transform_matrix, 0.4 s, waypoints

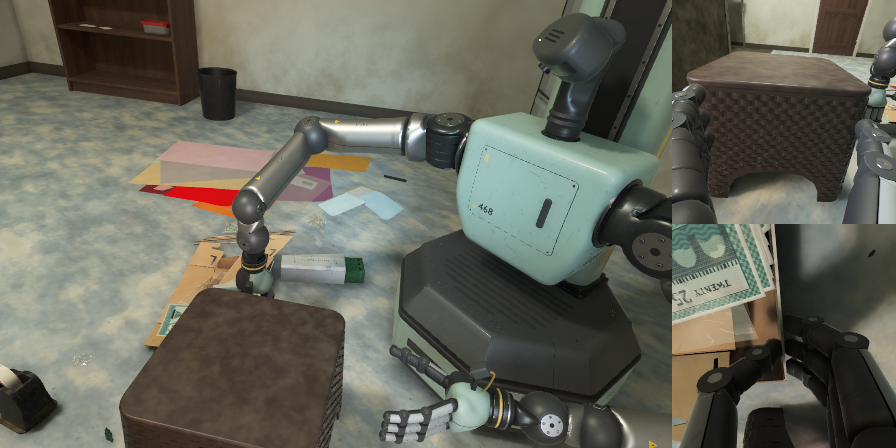R 499 -395 56, 0 1 -100, -77 64 1, 0, tips 0 -9 144, 23 6 146, 0 6 146, -23 6 146. L 475 83 267, 69 -72 -1, -72 -69 0, 126, tips 0 76 145, 23 -74 147, 0 -74 147, -23 -74 147. Camera 857 370 841, -53 -68 -51, -81 57 8
right matrix: -0.638 -0.770 -0.004 0.499 -0.770 0.638 0.007 -0.395 -0.003 0.007 -1.000 0.056; gripper: 0.000; thumb: 0.000 -0.009 0.144; index: 0.023 0.006 0.146; middle: 0.000 0.006 0.146; ring: -0.023 0.006 0.146
left matrix: 0.009 -0.721 0.693 0.475 -0.004 -0.693 -0.721 0.083 1.000 0.004 -0.009 0.267; gripper: 0.126; thumb: 0.000 0.076 0.145; index: 0.023 -0.074 0.147; middle: 0.000 -0.074 0.147; ring: -0.023 -0.074 0.147

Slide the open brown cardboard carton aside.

right matrix: -0.517 -0.856 -0.005 0.467 -0.856 0.517 0.004 -0.383 -0.001 0.006 -1.000 0.056; thumb: 0.000 0.002 0.139; index: 0.023 0.001 0.144; middle: 0.000 0.001 0.144; ring: -0.023 0.001 0.144
